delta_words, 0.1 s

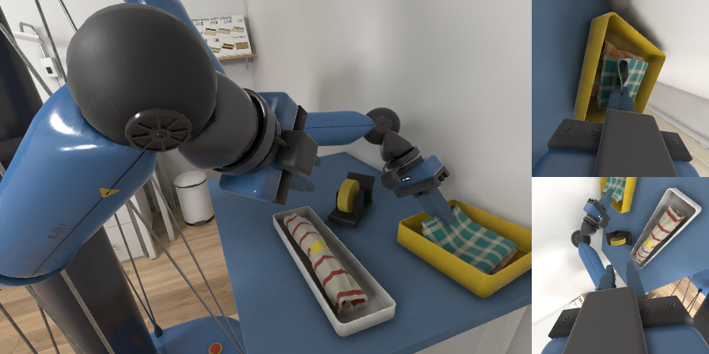R 34 141 308, 45 59 67, -33 81 -49, 23. L 325 336 451, 47 78 -41, 44 -61 -66, 3. Base. Camera 397, -4 42 91, 100 10 0

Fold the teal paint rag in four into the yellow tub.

R right 0 L left 1 down 5 away 2 close 3 B500500500
